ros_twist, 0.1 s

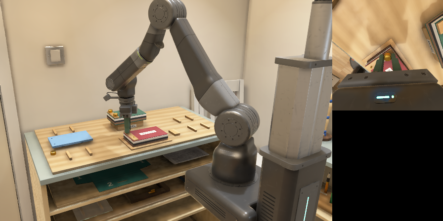R 551 174 68, 0 -1 -100, 85 -53 0, 21. Base. Camera -579 655 550, 82 -49 -31, -51 -86 1

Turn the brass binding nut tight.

twist: {linear: {x: -0.002, y: -0.003, z: 0.004}, angular: {x: -0.01, y: 0.04, z: -0.58}}
gripper: {position: 0.015}
cmd_vel: {linear: {x: 0.000, y: 0.000}, angular: {z: 0.00}}
